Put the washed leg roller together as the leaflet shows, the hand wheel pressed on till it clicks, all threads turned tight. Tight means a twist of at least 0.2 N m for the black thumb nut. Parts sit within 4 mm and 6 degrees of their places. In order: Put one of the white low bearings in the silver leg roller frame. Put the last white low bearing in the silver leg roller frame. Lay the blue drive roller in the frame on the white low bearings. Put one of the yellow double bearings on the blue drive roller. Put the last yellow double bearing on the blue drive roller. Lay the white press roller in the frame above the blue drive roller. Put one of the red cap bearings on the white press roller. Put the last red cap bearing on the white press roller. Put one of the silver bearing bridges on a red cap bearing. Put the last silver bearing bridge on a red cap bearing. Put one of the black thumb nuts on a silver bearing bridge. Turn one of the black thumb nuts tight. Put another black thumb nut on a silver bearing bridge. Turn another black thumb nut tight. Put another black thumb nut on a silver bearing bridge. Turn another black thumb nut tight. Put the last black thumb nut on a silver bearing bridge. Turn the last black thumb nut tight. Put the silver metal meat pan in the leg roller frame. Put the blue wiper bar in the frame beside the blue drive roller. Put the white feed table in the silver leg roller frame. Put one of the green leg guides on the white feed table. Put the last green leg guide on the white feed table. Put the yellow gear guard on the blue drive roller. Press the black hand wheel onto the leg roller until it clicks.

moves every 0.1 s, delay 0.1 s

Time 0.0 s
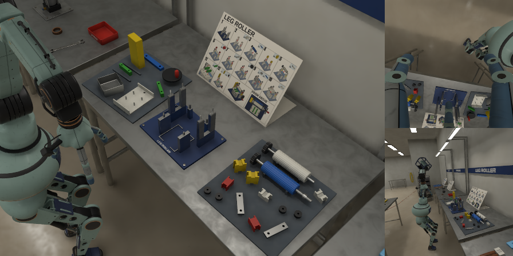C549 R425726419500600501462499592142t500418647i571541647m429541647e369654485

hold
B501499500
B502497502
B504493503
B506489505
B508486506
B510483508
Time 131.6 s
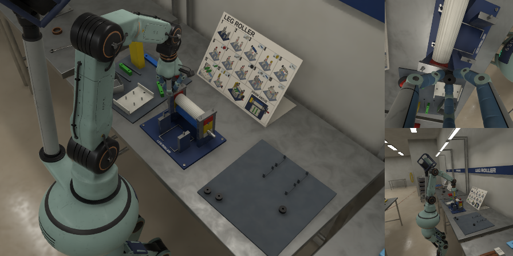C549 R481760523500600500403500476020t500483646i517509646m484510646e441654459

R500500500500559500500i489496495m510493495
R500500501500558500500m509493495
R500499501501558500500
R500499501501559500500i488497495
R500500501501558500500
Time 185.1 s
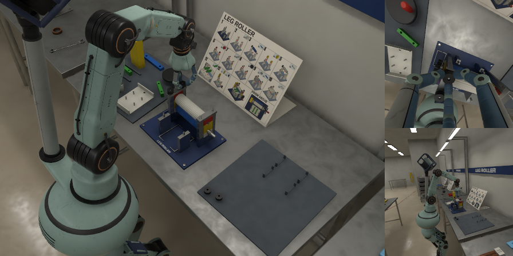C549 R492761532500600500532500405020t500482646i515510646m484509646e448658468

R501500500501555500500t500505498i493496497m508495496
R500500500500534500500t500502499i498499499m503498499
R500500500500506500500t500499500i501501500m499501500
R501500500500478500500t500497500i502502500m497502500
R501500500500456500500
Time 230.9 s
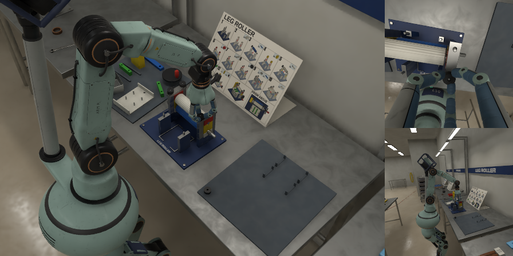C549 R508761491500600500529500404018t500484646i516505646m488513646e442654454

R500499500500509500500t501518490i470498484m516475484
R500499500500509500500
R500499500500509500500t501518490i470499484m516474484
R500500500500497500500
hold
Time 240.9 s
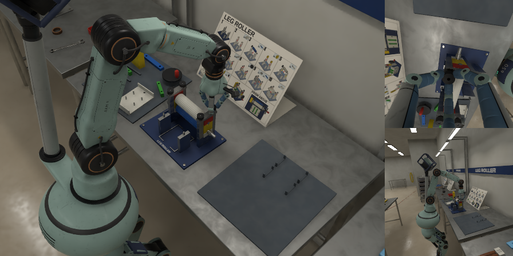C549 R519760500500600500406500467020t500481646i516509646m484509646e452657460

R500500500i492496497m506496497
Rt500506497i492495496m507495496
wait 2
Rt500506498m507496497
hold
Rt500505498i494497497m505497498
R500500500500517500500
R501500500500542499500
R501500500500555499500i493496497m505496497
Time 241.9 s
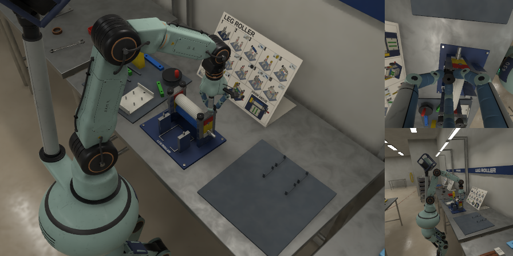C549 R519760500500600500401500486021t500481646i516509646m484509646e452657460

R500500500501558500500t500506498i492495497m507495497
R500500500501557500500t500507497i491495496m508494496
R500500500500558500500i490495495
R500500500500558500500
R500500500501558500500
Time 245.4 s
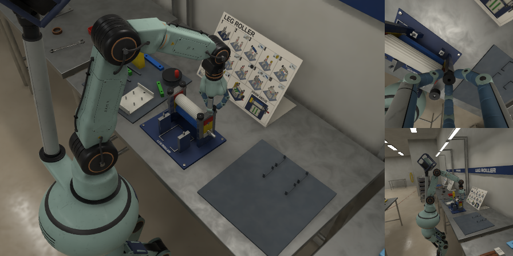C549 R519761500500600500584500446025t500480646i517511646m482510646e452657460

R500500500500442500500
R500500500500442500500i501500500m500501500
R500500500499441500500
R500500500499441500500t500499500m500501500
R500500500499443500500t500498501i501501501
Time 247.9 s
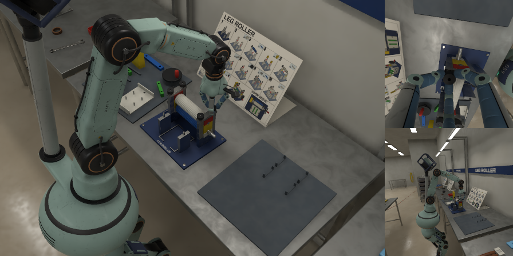C549 R519761500500600500403500477021t500483647i517510647m485509646e452657460

R500500500500555500500m507495497
R500500500501558500500t500508497i490495496m508495496
R500500500501558500500t500509496i489494495m508494495
R499500500500559500500i488494494m509493495
R499500500500559500500
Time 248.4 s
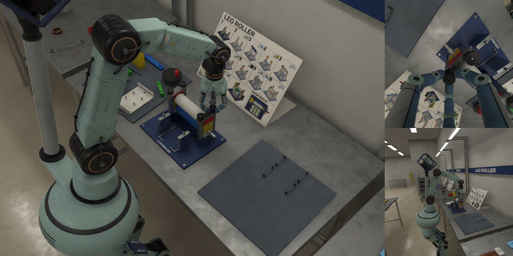C549 R519761500500600500435500576020t500482647i517509646m485509646e452657460

R500500500501558500500
R500500501501559500500i489494495m509494495
R500500501501559501500
R500500501501559501500
R500500501500558500500
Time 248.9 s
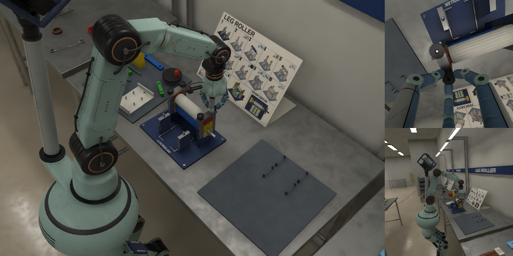C549 R519761500500600500539500592020t500482647i516509646m485508646e452657460

R499500501500559500500
R500500501501559500500
R500499501501559500500
R500499501501559500500
R500500501501559500500
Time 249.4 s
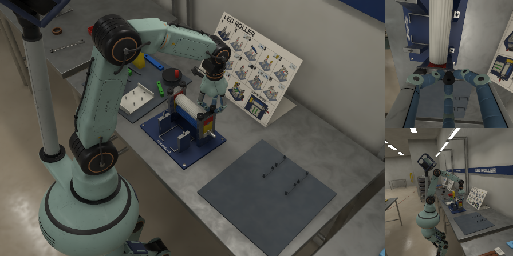C549 R519761500500600500600500505020t500482647i516510646m484509646e452657460

R500500501500559500500
R500499501500558500500
R500499501500559499500
R500500500501558499500
R500499500501558500500
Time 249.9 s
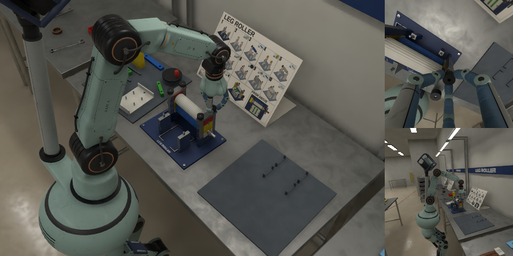C549 R519761500500600500548500412020t500483647i516510646m484509646e452657460

R500499500500558500500
R500500501500559500500
R500499500501558500500
R500499500501557500500i491494495m509493495
R500500500500541500500t500504498i496497498m504497498
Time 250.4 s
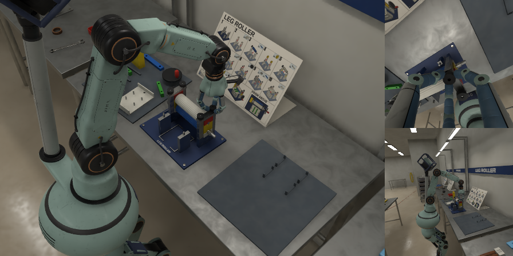C549 R519761500500600501444501417020t500483647i516510647m485509646e452657460

Rt500499500i500501500m499500500
R500499500500485500500t500497500i502501500m498501500
R500499500500458500500t500497500i503502500m497502500
R500500500499445500500
R500500500499443500500t500498500i501501500m499501500
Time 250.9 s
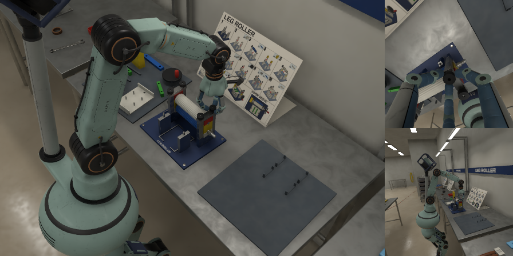C549 R519760500500600500478500402027t500479647i519512647m482511646e452657460

R500500500500442500500t500498500i500499500m499500500
R500500500500441500500i500499500
R500500500500441500500
R500500500500442500500
R500500500499442500500
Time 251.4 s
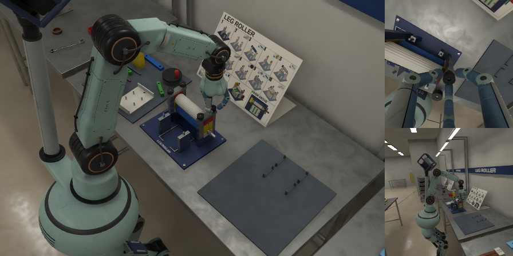C549 R519760500500600500577500437029t500477647i520511647m481511646e452657460

R500500500499441500500
R500501500500441500500
R500501500500441500500
R500500500500442500500
R500499500499442500500m499500501
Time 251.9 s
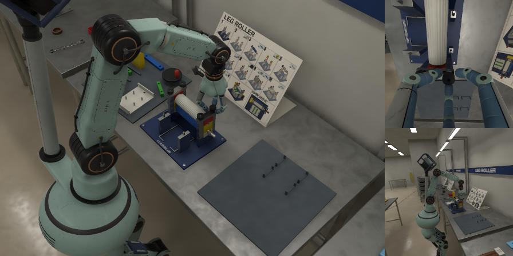C549 R519761500500600500591500542029t500477647i520511647m481511646e452657460

R500500500499441500500
R500500500500443500500
R500500500500443500500
R500500500499441500500
R500500500499442500500
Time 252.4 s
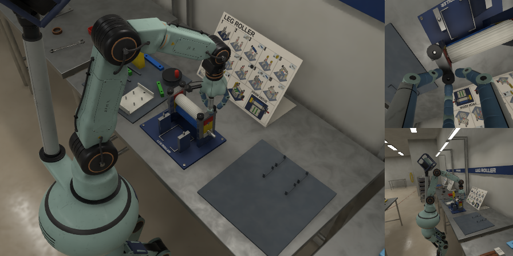C549 R519761500500600500503500600030t500477647i520511647m480511647e452657460

R500500500500441500500
R500500500500441500500
R500500500500443499500
R500500500500442499500
R500500500499441500500
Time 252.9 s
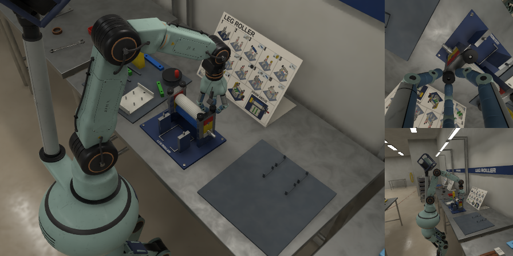C549 R519761500500600501411500547030t500477647i520511647m480511647e452657460

R500500500499442500500
R500500500500443500500t500503500i498499500m503499500
R500500500500459500500t500505500i495497500m505497500
R500500500500483500500t500505500m505497500
R500500500500496500500i495497500m505497500
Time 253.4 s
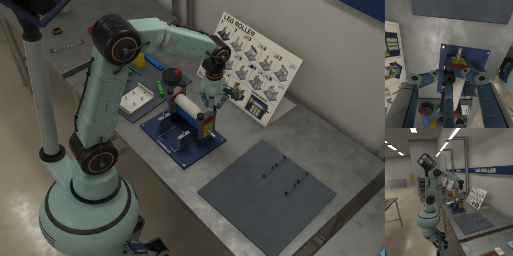C549 R519761500500600500406500467023t500481647i517510647m484509647e452657460

Rt500503499i496497498m504498498
Rt500507496i492495495m508496495
hold
Rt500506497
R500500500500518500500
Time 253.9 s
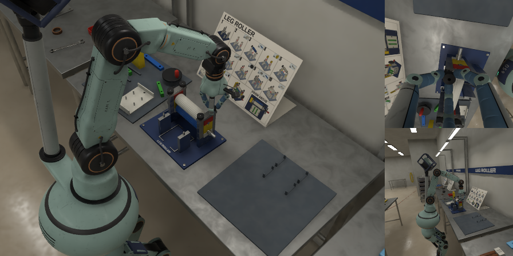C549 R519761500500600500406500467020t500482646i516510646m485508646e452657460

R500499500500542500500
R500499500500555500500
R500499500500558500500t500507497i490495495m507495496
R499499500500558500500t500508497i489495495m508494496
R499499500501559500500m509494495
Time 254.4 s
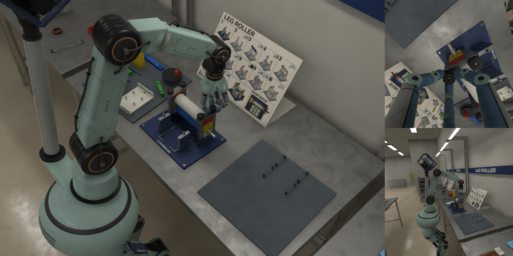C549 R519761500500600500419500558020t500481646i516509646m485509646e452657460

R500499500501559500500t500509496
R500499500500558500500
R500499501500560500500
R499499501501558500500
R499499501501558500500
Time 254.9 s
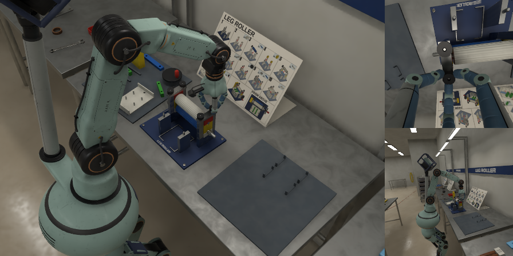C549 R519761500500600500517500599020t500481646i516509646m485508646e452657460

R500499501500560500500
R500499501500558500500
R500499501501558500500
R500499501501559500500
R500499501501559500500
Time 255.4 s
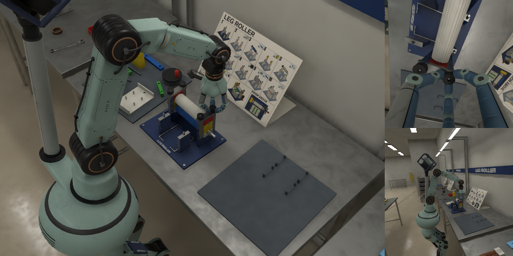C549 R519761500500600500596500527020t500482646i516509646m484508646e452657460

R500499501501558499500
R500499501501559499500
R500499501501559500500
R500499501500558500500
R501499500500558500500
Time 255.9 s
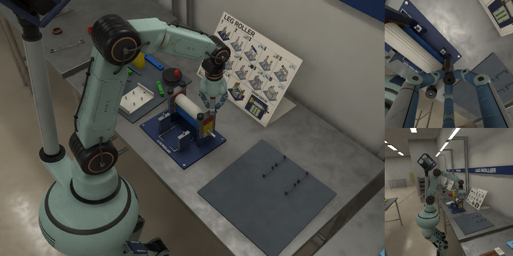C549 R519761500500600500567500426020t500482646i516510646m484509646e452657460

R500499500501559500500
R500499500501559500500
R500499500500559500500
R500499500500559500500
R500499500500558500500t500507497i491494495m509494496
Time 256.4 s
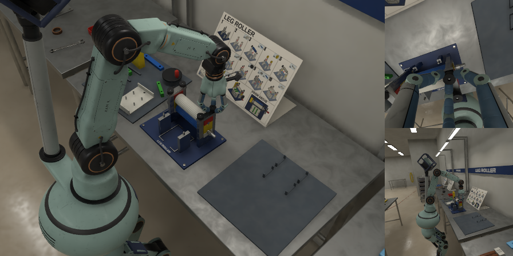C549 R519761500500600500462500408020t500482646i516509646m485509646e452657460

R500499500500540500500t500503499i496497498m504497498
Rt500499500i500501500m499500500
R500499500500485499500t500497500i502502500m498501500
R500499500500459500500i502502500m497501500
R500499500500445500500
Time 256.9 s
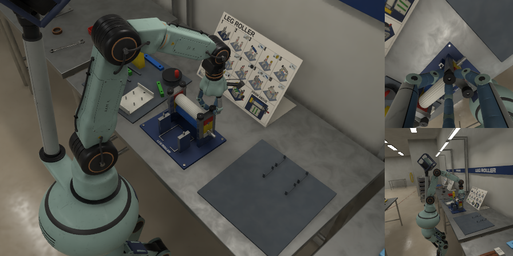C549 R519760500500600500457500410025t500479646i518511647m482510647e452657460

R500500500500443500500m499501500
R500501500499443500500
R500501500499441500500t500499500
R500500500500442500500i501500500m499501500
R500500500500441500500
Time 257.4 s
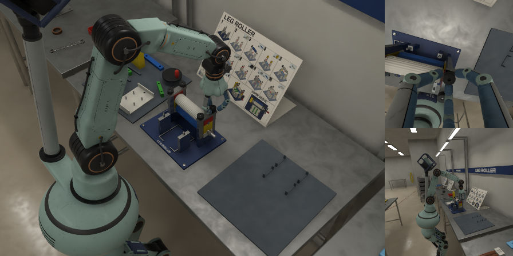C549 R519761500500600500561500421028t500478646i519512647m481511647e452657460

R500500500499442500500
R500500500499441500500t500499500
R500500500500441500500
R500500500500442500500
R500500500499442500500
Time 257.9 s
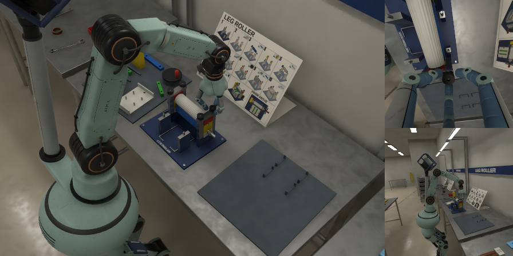C549 R519761500500600500598499521030t500477646i520511647m480511647e452657460

R500500500499442500500
R500500500499442500500
R500500500499441500500
R500500500500441500500
R500500500500442500500
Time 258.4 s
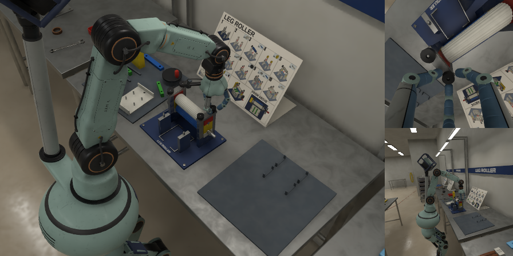C549 R519761500500600500525500597030t500477646i520511647m480511647e452657460

R500500500499442500500
R500500500499441500500
R500500500499441500500
R500500500499442500500
R500500500500442500500
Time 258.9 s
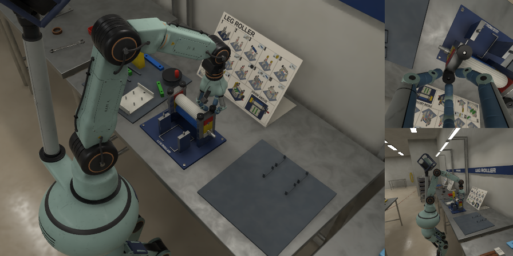C549 R519761500500600500424500565030t500477646i520511647m480511647e452657460

R500500500500442500500
R500500500499442500500
R500500500499442500500t500502500i498499500m502499500
R500500500500458500500t500504500i495497500m504497500
R500500500500482500500t500504500m504497500
